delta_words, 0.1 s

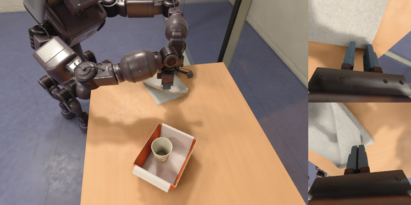R 61 680 690, -1 100 0, -5 0 -100, 2. L 116 758 898, 0 100 0, -45 0 89, 21. Camera 779, 0 76 65, 100 0 0

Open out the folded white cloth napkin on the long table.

R left 1 up 2 tipaway 0 close 2 L down 9 tipaway 0
